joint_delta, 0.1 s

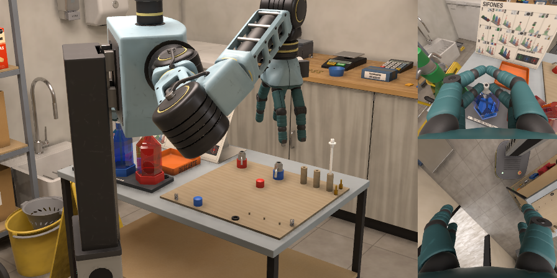R joints 108 104 -70 142 -62 115 134, 241 -341 484, 0 0 -100, 0 100 0, 112, tips 19 -66 131, 19 66 131, -19 66 131, -19 -66 131. L joints 35 20 142 113 27 -98 -2, 26 648 235, 46 76 -46, 85 -52 -1, 0, tips 18 4 130, 19 -9 130, -19 -14 131, -19 10 131. Torso joints 858. Base. Camera -156 -1362 839, 23 92 -33, 97 -25 -1

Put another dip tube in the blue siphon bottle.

R500499501500501500502500i500500500m500500500r500500500 L499500501497499501500515t500514501i500490501m500495500r500507500 B500500500
